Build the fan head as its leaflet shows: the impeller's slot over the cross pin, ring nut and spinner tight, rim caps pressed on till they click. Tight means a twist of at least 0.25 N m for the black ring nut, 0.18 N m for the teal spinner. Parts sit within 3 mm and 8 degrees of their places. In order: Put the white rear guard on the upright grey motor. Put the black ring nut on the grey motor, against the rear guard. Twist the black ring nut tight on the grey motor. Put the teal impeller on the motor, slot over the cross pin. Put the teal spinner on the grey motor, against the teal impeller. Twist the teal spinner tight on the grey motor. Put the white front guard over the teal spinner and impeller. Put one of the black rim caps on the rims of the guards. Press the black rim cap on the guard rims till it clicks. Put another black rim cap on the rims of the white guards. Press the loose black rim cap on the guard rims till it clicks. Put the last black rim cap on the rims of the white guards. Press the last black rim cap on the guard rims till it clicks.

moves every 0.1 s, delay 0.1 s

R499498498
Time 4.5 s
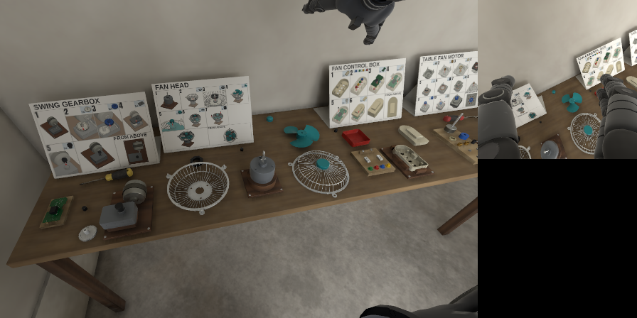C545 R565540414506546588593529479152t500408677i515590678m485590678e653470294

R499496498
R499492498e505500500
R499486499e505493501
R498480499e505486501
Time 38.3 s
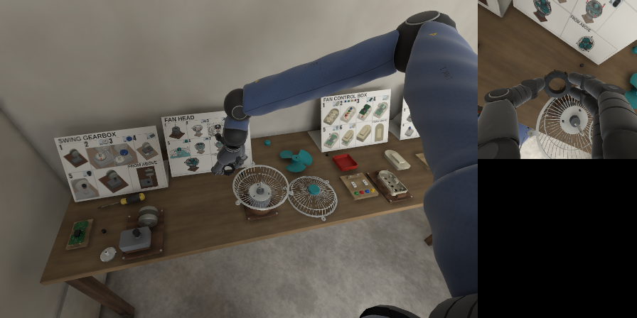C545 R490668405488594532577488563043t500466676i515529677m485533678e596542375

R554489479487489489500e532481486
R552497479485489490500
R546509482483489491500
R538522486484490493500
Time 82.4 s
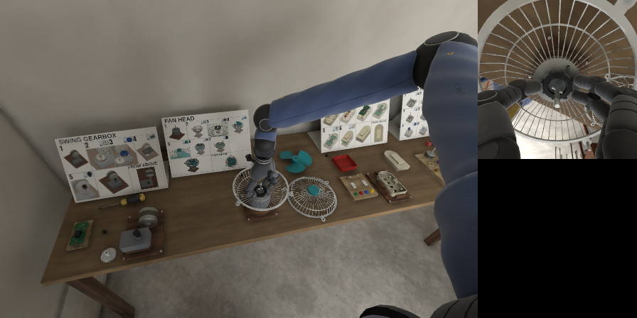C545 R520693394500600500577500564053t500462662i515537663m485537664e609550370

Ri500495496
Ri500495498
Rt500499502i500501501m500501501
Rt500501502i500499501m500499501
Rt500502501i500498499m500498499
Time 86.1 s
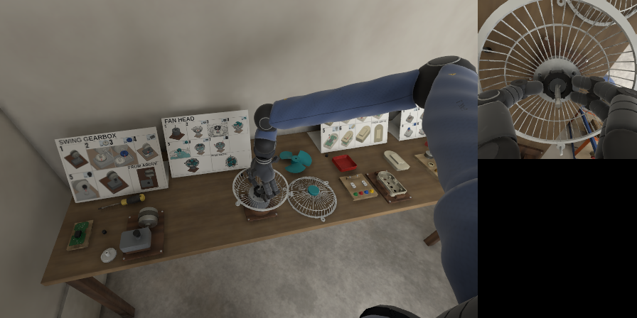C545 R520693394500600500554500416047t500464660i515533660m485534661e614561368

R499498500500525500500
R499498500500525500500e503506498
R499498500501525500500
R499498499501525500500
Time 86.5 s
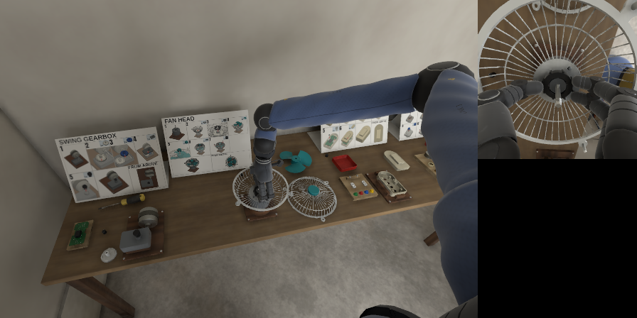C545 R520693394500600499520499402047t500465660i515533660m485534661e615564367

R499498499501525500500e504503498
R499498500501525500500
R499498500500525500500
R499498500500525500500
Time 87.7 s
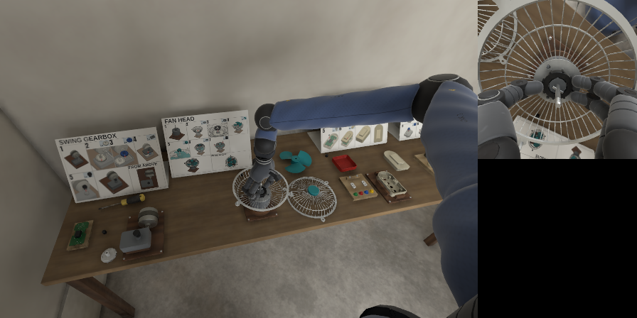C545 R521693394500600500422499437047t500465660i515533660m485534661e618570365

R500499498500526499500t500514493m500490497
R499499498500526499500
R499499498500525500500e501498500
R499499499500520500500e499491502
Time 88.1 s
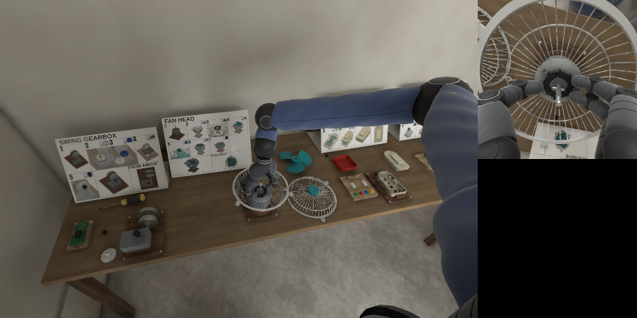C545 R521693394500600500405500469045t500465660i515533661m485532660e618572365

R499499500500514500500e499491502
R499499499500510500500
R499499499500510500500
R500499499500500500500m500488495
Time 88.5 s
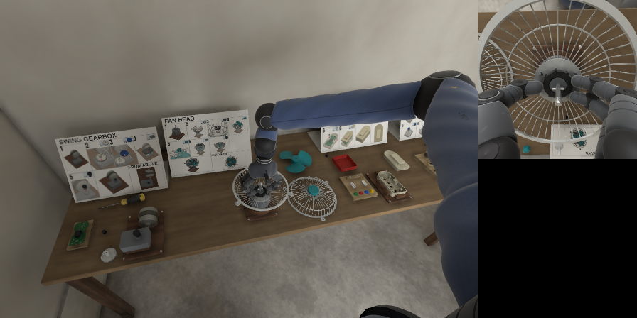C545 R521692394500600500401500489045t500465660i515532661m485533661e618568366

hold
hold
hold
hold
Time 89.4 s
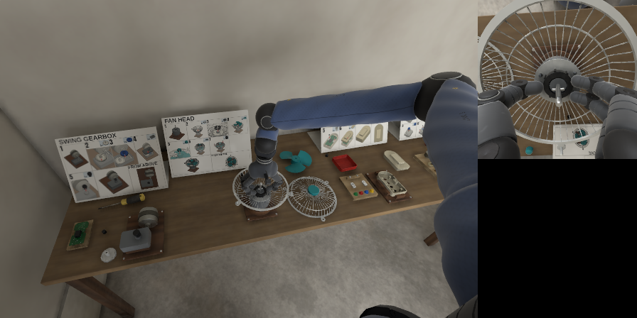C545 R521692394499600500400499492045t500465659i515532661m485534661e618569365

R499498500500504499500
R500498500500503500500t500514494i500488495m500486495
R500498500501503500500
R499499499500500500500
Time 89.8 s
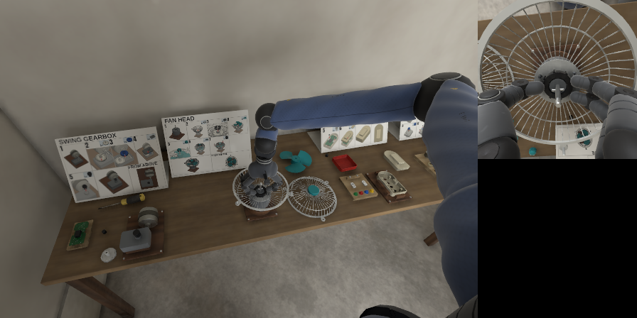C545 R521692393499600500400499495043t500467659i515531661m485534660e618569365

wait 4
Rt500508497i500493498m500492498
Rt500501500i500499500m500499500
Rt500499500i500501500m500501500
Rt500497500i500503500m500503502
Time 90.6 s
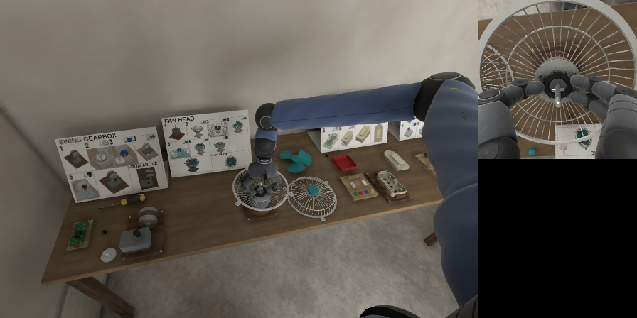C545 R521692393499600499400499495044t500466659i515531661m485533660e618569365

Rt500496501i500505501m500505505
Rt500494504i500508505m500506508
Rt500496504i500508505
R499498499t500498503i500507505m500500501
Ri500501501m500498497
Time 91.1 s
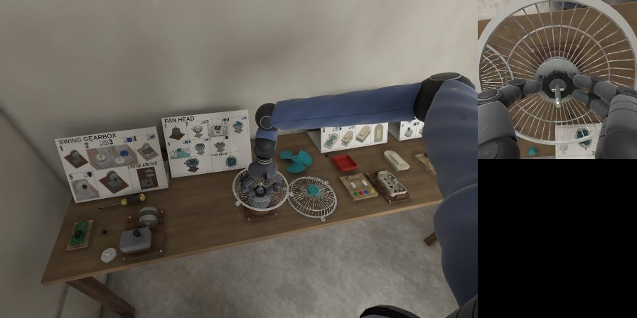C545 R521693393499600499400499495056t500460662i515537664m485540668e618569365

Rt500501500i500499499
Rt500501499i500498499m500500499
R500497499t500500501i500499500
R500496499
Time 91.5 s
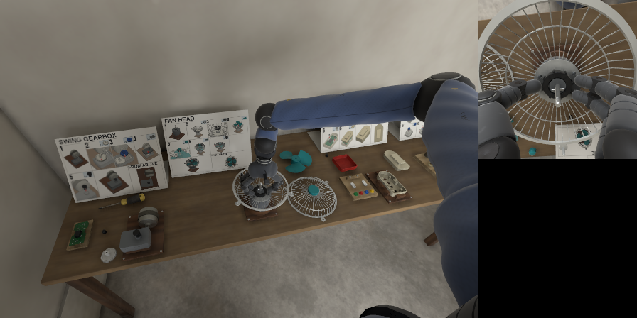C545 R521692393499600499400499495055t500461664i515539665m485538665e618569365

R499494499t500499501
R499492498
R499490498
R499485498e501487501
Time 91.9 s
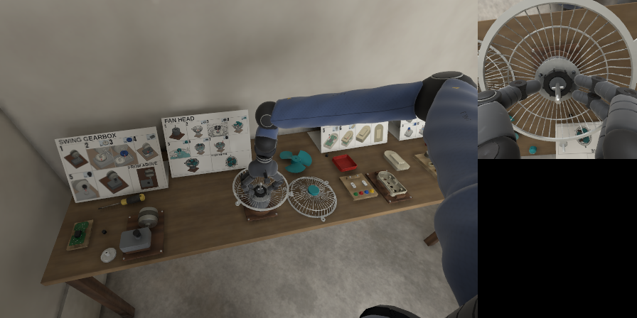C545 R521691393499600499400499495055t500460664i515538665m485538665e618568365

R499474499e499473503
R499465499e499464503
R499462499e499460503
R499469499
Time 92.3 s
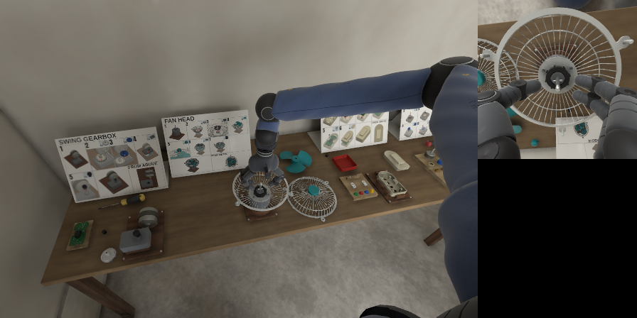C545 R521682393499600500400499495056t500460664i515538665m485538665e618559366

R499483499
hold
hold
hold
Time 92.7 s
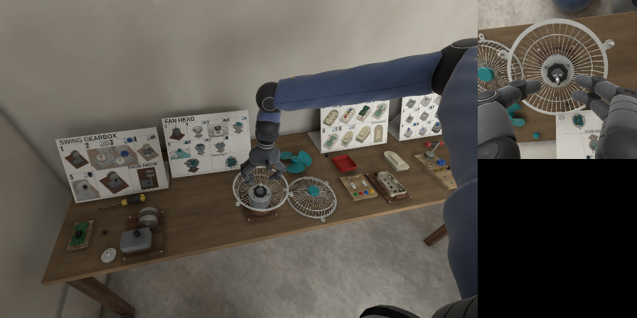C545 R521674393499600500400499495056t500460664i515538665m485538665e619552366

Rt500498501i500502501m500501501
Rt500488508i500512508m500512508
Rt500469514i500531514m500531514
Rt500460512i500544511m500544511
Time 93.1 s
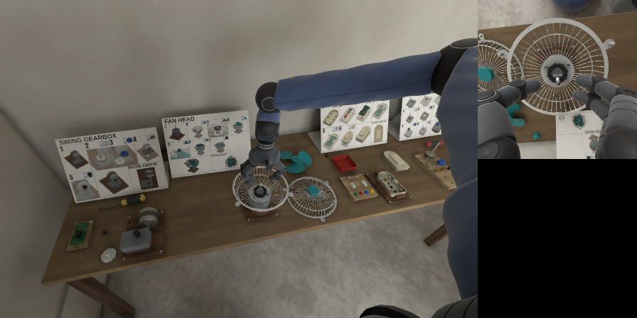C545 R521674393499600499400499495062t500457666i515541668m485541668e618552366

Rt500464505i500539504m500539504
hold
Rt500492499i500509499m500509499
Rt500495499
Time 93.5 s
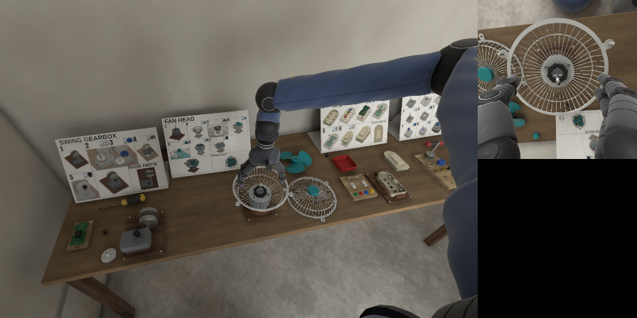C545 R521674393499600499400499495152t500414678i515588678m485588678e618552366

Rt500496499
hold
R501496501502496500500t500510500i500492500m500492500
R505490505505489500500t500512500i500488500m500488500e506492496
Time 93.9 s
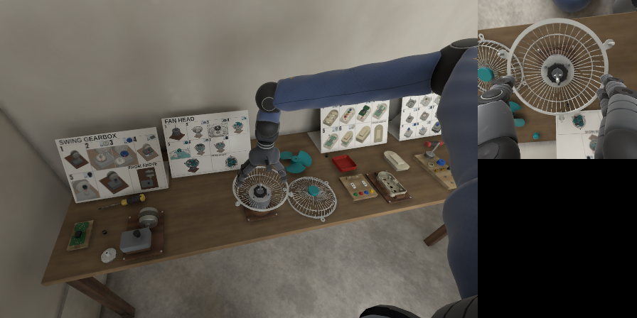C545 R521674393499600499400499495152t500408677i515590678m485591678e618552366

R511485511509480499500t500511500i500489500m500489500e514488492
R519483519513470498500t500508499i500489499m500489499e522486487
R525485525514464496500t500507500i500489500m500489500e526488484
R527486528514462494500t500506500i500489500m500489500e527490483
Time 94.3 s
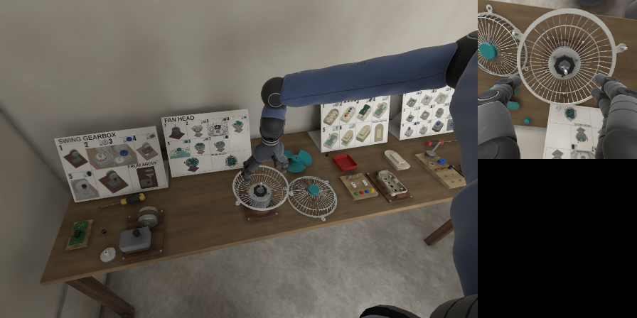C545 R526669398499599511405503468133t500422677i515577678m485577678e624546363

R527490529513461492500t500506500i500488500m500488500e526495483
R527492530512461490500t500506500i500488500m500488500e525495483
R527495530511462489500t500507500i500488500m500488500e521498485
R526496530509463487500t500508500i500488500m500488500e519498486
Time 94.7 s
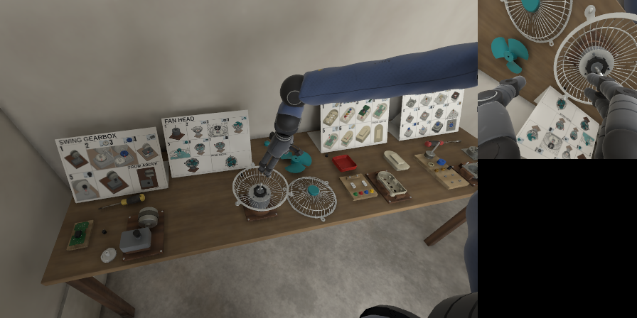C545 R537665412499596528438521425110t500430677i515562678m485562678e633543357

R526499530507464486500t500508500i500488500m500488500e513499490
R527502531505464485500t500509500i500488500m500488500e510497492
R527505531503463484500t500509500i500488500m500488500
R526508531502463484500t500510500i500495500m500495500
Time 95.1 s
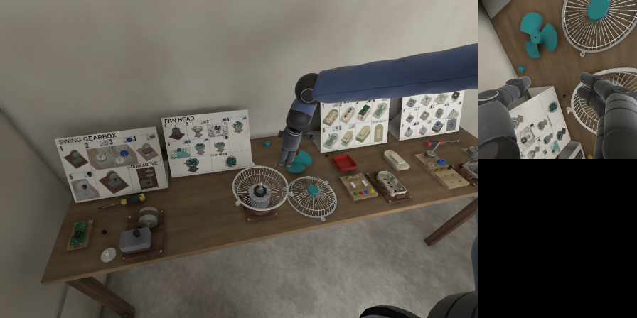C545 R548665425500593537490536407087t500439677i515548678m485548678e638540352

R525513530501463483500t500509500i500495500m500495500
R525517530499462482500t500511500i500497500m500496500e492500506
R523521529498462482500t500511500e486498510
R520525527497462482500t500503499i500496499m500496499
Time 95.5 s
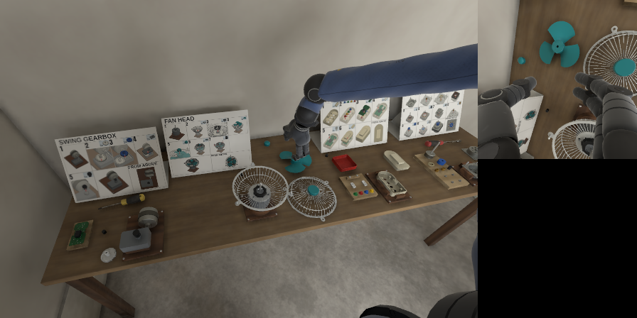C545 R559671439503593537548532418068t500451677i515541678m485541678e637540353

R518528524497462482500t500509498i500490498m500491498
R514531521497463483500t500503500i500498500m500498500
R511534517496464483500t500510499i500495500m500495500e480520514
R509535514497465483500t500500501i500505501m500505501e487534510
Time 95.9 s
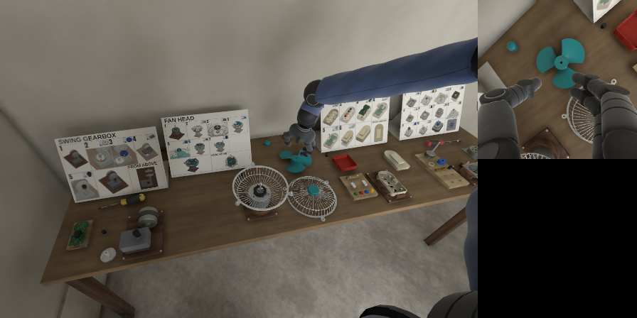C545 R568683450507594535589510455052t500460676i515534677m485534677e629540359

R507533510497468485500e494542506
R504525506499477489500
R501517502500486493500t500498500
R499506501
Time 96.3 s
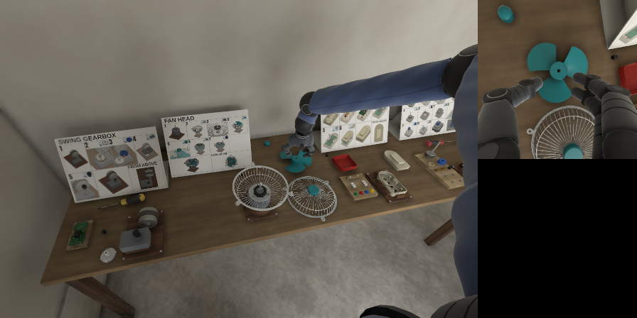C545 R571697455511593534599489498055t500461677i515538678m485538678e625552362

R499501499500498499500e506520496
hold
hold
hold
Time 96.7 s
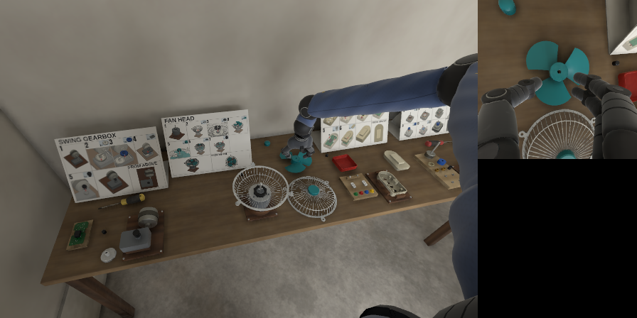C545 R572699455512593534599486504057t500460677i515539678m485539678e626558361

hold
hold
R501507502
R503517504501501500500
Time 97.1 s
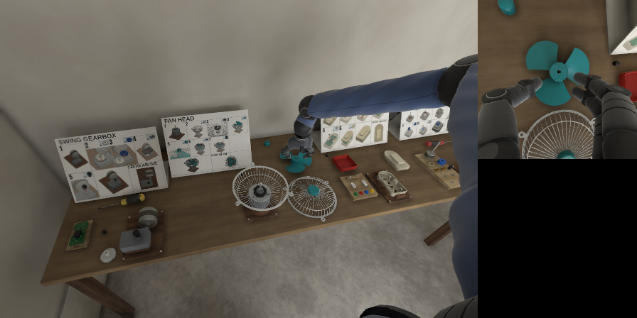C545 R571700455512593535599486504057t500460677i515539678m485539678e626558361

R504520505
R503516505
R502514505
R501512503t500504500i500496500m500496500
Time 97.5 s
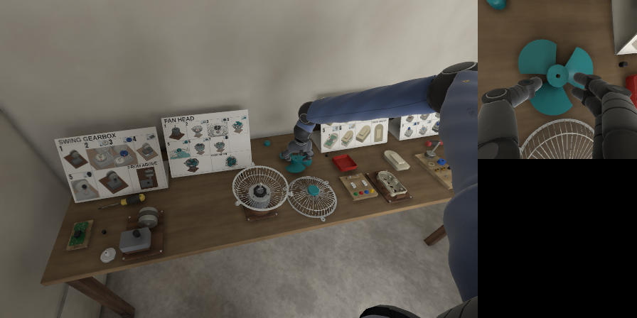C545 R573707458512593535599486503057t500460676i515539678m485539678e623562362

R501511503t500505500i500495500m500495500
R501511503t500505500
R501506502t500505500i500495500m500495500
R500501500t500505500i500495500m500495500
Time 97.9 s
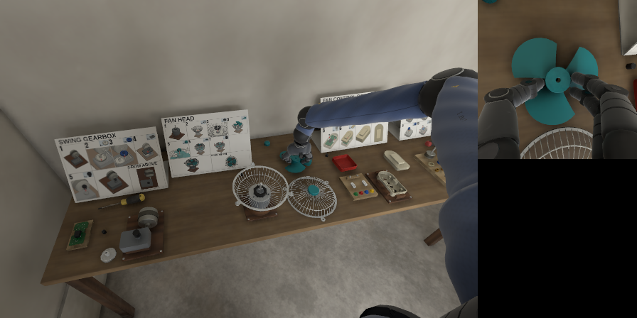C545 R574714460512593535599486503048t500464677i515535678m485535678e621566364

Rt500505500i500495500m500495500
Rt500499500i500501500m500495500
Rm500495500
Rm500495500
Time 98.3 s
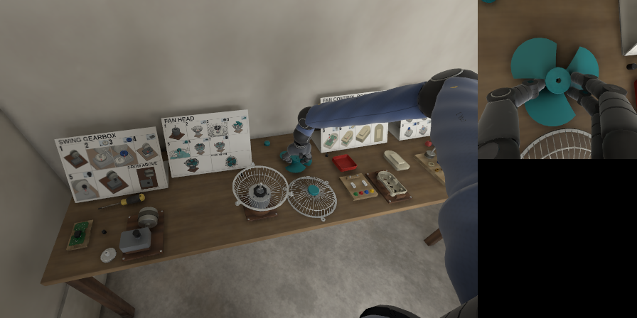C545 R574714460512593535599486503043t500466677i515534678m485529678e621566364

Rm500495500
Ri500499500m500495500
Rm500495500
Rt500504499i500497499m500498499
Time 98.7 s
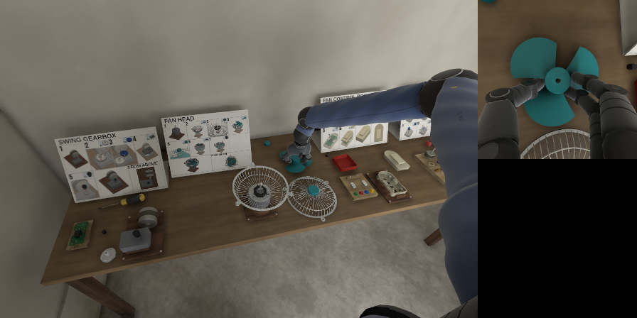C545 R574714460512593535599486503042t500465677i515534678m485524678e621567364

Rt500509498i500494499m500496498
Rt500513497i500492498m500494497
Rt500511497
Rt500511497i500492498m500492498
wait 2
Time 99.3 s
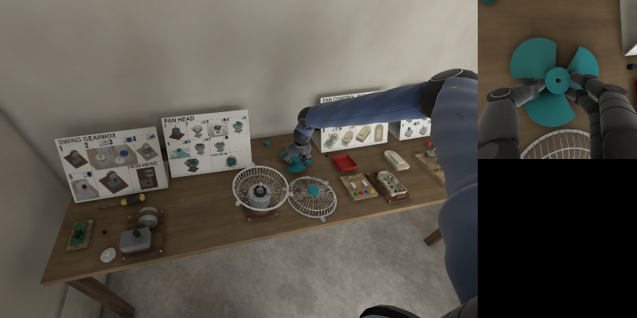C545 R574714460512593535599486503038t500467676i515532678m485524678e621567364

hold
Rt500507499i500494499m500494499
R500497499
hold
hold
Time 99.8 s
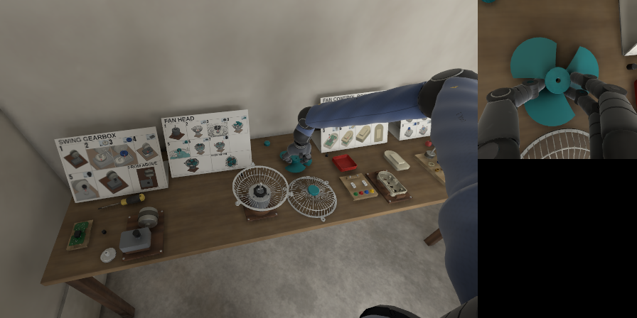C545 R574714460512593535599486503039t500467677i515532678m485524678e621566364

hold
R499489499
R499479498
R497465495500501500500
R494456491t500508498m500494498
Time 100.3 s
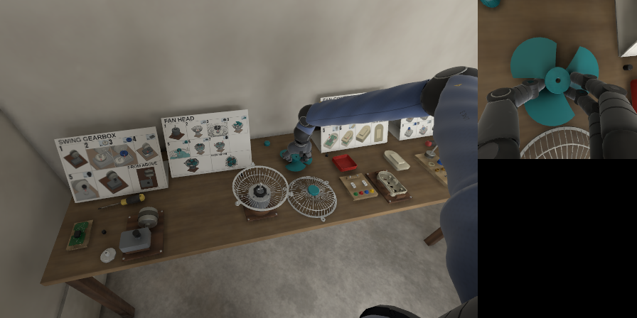C545 R574710460512593535599486503039t500467677i515532678m485523678e622564363

R487452485500502500500t500509498i500493499
R482454479t500510497i500492498m500493497e506477497
R478459473499502500500t500511497m500492497
R475464469t500512497i500491498
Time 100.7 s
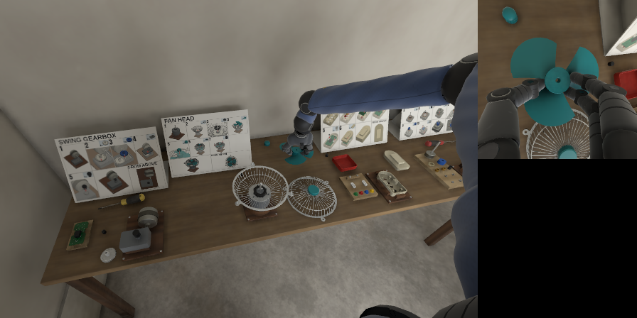C545 R570692455512593536599486501038t500467677i515532678m485523678e627555360

R472469466
R471472464499502499500
R470475462
R469478461500502500500e492490505
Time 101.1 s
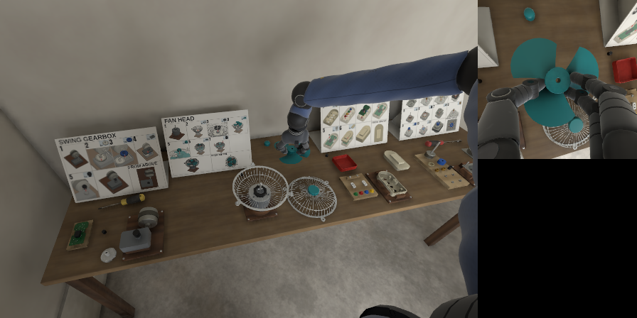C545 R559679441513593535599487499038t500467677i515532678m485523678e629548359

R468481460499502500500e488490507
R468482460e486491508
R467485459499502499500
R467487459
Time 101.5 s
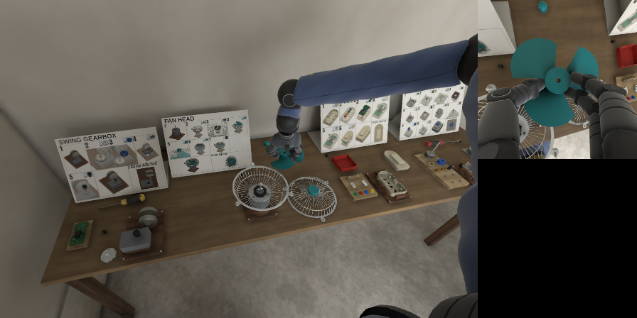C545 R548672428514593535599487497038t500467677i515532678m485523678e625543362

R466490458
R466491458499502500500
R465493458e467487515
R466496459500502500500e460479516
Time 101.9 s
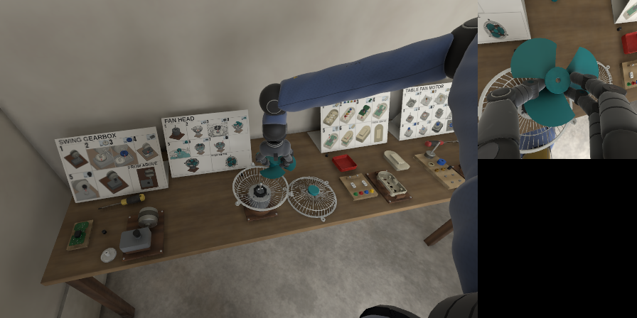C545 R534668409514593534599487495038t500467677i515532678m485523678e617541366

R468500461e461486515
R473504465499501499500
R483507477499501499500
R493509490
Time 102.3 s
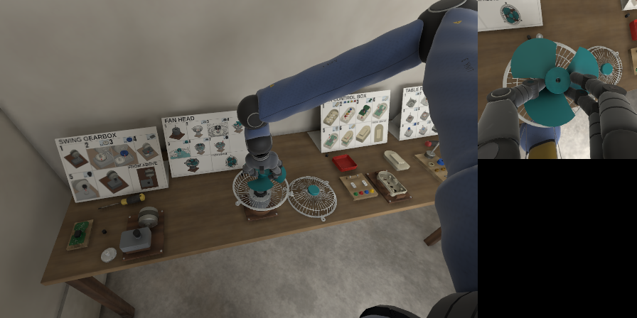C545 R521668394515593534599486493038t500467677i515532678m485523678e601535373

R499506497
hold
hold
hold
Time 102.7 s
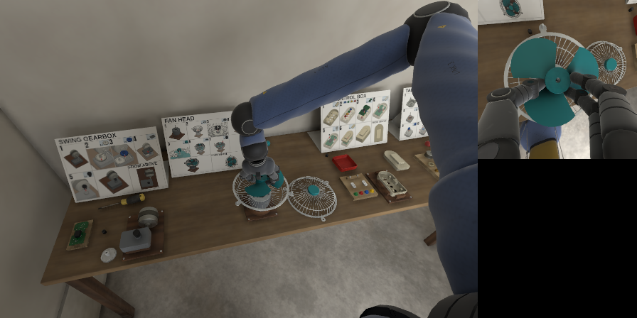C545 R520671391516593534599486492038t500467677i515532678m485523678e598537374

hold
hold
hold
hold
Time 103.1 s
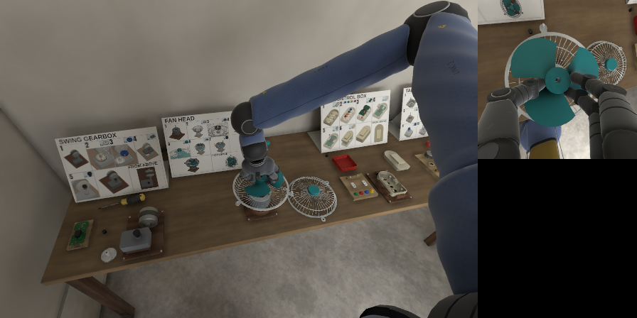C545 R520670391516593534599486492038t500467677i515532678m485523678e598537374

hold
hold
R500500498501500501500
R501502498501499503500
R502504498501499502500
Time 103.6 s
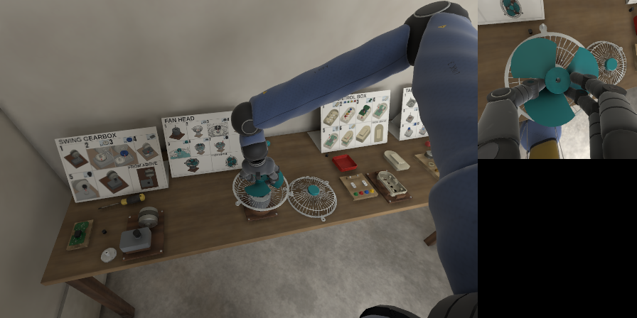C545 R520671391515593534599487492038t500467677i515532678m485523678e599537374

R501504499
R499504499
R498504498
R499504498
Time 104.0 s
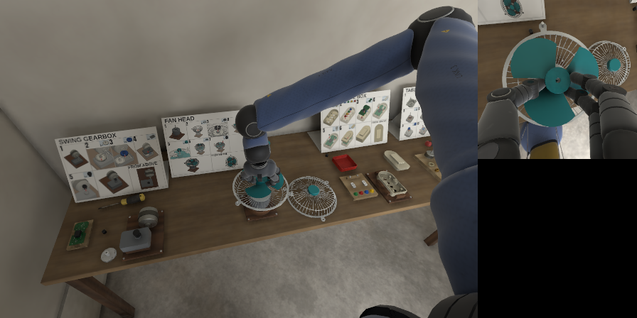C545 R520673391513593535599488493038t500467677i515532678m485523678e601539373

R499504498
R500504499
R500504499
R499504499
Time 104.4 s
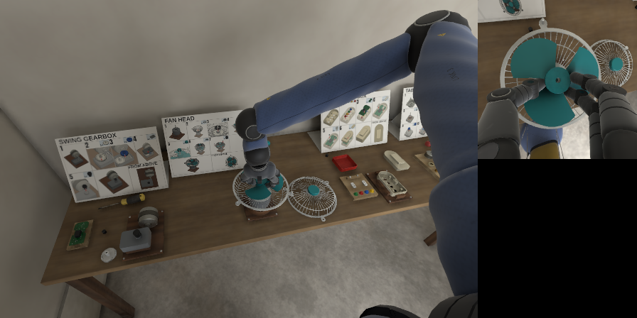C545 R520675391513593535599488493038t500467677i515532678m485523678e601541373

R499504499
R499504499
R499504499
R500504499
